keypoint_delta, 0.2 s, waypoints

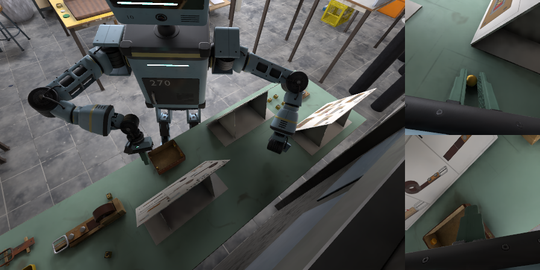R -239 865 414, 21 89 -40, -97 17 -15, 0. L 501 979 618, 52 65 56, 73 0 -68, 19. Base. Camera 1795, 3 83 55, 100 -3 0

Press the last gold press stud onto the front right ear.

R498489481518507546519512547 L500500500486499513513499488 B500500500
